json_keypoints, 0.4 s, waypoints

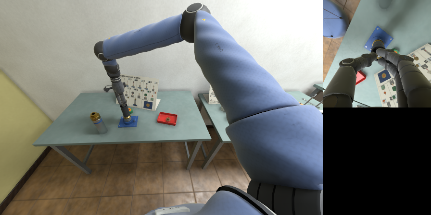R 803 75 211, -1 0 -100, 95 31 -1, 0, tips 0 -12 176, 15 7 175, -15 13 178. Base. Head -16 41. Camera 138 -26 706, 72 -21 -66, -28 -96 0
{"arm": {"points": [804.0, 75.2, 331.3, 793.6, 71.9, 211.4, 812.6, 78.1, 211.3], "thumb": [0.0, -12.0, 175.6], "index": [15.2, 6.7, 174.7], "middle": [-15.2, 12.8, 177.9]}, "base": [0.0, 0.0, 0.000], "head": [-0.281, 0.716]}

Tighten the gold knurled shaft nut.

{"arm": {"points": [803.6, 75.9, 331.6, 793.8, 73.0, 211.6, 813.1, 78.4, 211.6], "thumb": [0.0, -9.0, 174.6], "index": [15.2, 9.1, 176.9], "middle": [-15.2, 8.8, 176.9]}, "base": [0.0, -0.1, 0.000], "head": [-0.278, 0.717]}
